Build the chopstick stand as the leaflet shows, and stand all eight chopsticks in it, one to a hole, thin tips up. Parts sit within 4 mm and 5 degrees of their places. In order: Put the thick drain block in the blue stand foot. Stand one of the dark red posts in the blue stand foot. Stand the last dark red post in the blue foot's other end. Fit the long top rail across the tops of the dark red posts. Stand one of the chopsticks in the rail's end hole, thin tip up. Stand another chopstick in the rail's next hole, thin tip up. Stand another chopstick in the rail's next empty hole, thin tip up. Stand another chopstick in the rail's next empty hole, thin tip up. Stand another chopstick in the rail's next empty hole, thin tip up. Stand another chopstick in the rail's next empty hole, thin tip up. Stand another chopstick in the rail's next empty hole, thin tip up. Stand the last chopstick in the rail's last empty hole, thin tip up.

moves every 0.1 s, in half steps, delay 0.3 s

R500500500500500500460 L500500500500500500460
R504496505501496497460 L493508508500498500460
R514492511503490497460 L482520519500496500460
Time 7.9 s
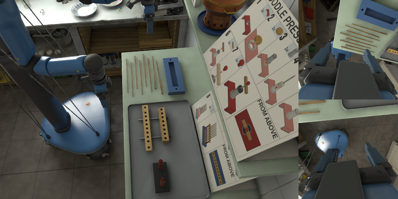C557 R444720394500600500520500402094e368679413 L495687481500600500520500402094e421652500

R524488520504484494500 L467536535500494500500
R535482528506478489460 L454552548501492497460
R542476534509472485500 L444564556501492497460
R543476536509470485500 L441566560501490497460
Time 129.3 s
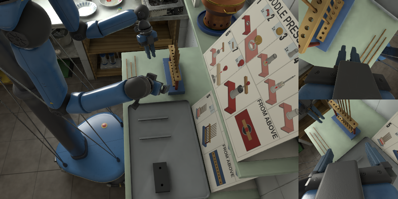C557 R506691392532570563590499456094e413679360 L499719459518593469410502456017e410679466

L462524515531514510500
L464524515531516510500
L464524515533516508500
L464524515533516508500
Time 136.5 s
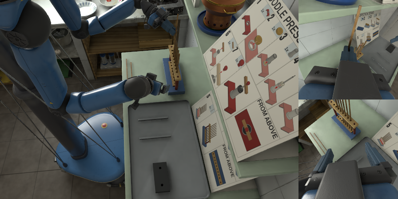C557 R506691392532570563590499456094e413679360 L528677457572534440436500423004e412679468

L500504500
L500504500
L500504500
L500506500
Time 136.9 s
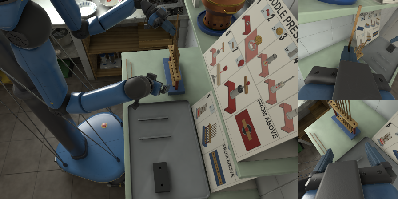C557 R506691392532570563590499456094e413679360 L528678457572534440436500423004e412679468

L498506500
L498504500
hold
hold
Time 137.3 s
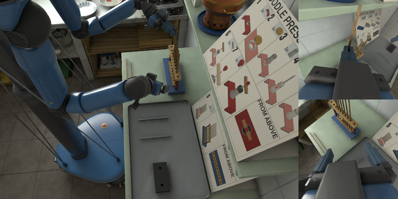C557 R506691392532570563590499456094e413679360 L528679457572534440436500423004e412679468

L500516500
L500536500
L500550500
L500558500
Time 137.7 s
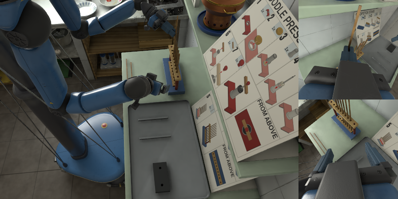C557 R506691392532570563590499456094e413679360 L528679457572534440436500423004e412679468

L498560500
L498558500
L500548500
L500536500
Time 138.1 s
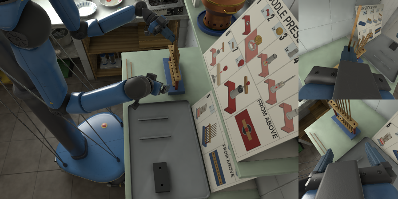C557 R506691392532570563590499456094e413679360 L528690457572534440436500423004e410679468

L500522500
L500512500
L500506500
L500506500
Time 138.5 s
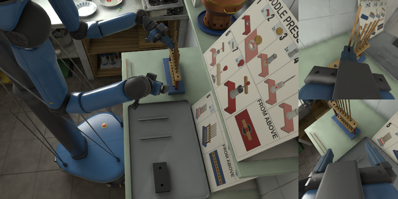C557 R506691392532570563590499456094e413679360 L528700457572534440436500423004e409679467

hold
hold
hold
L498512500
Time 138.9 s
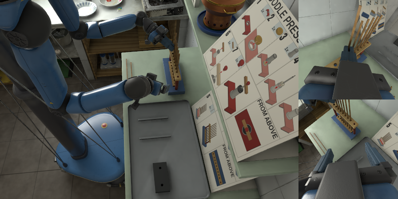C557 R506691392532570563590499456094e413679360 L528703456572534440436500423004e409679467

L498526500
L500528500
L500524500500500500510
L500514502
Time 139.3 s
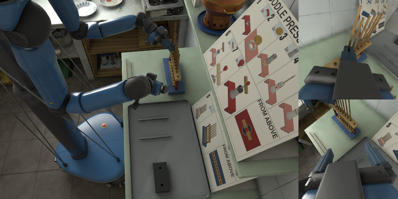C557 R506691392532570563590499456094e413679360 L528704456572534440436500423004e409679467

hold
L500500500
hold
hold
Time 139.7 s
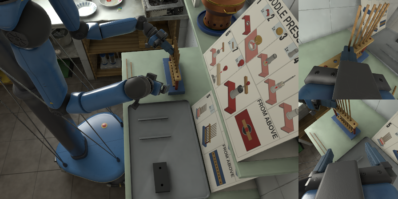C557 R506691392532570563590499456094e413679360 L528709457572534440436500423006e410679468

hold
hold
hold
hold
